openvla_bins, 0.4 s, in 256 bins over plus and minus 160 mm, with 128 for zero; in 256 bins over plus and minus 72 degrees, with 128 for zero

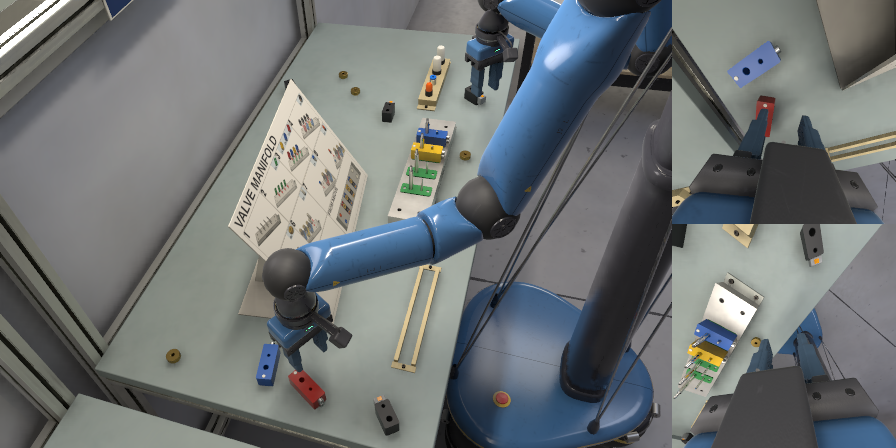R 347 -320 1363, 9 68 73, 89 -39 26, 38. L -49 222 1012, 9 67 74, 75 -53 39, 45. Base. Camera 953, -9 -68 -73

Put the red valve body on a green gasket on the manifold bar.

128 128 128 128 128 128 102 121 145 116 128 128 128 121 128 128 128
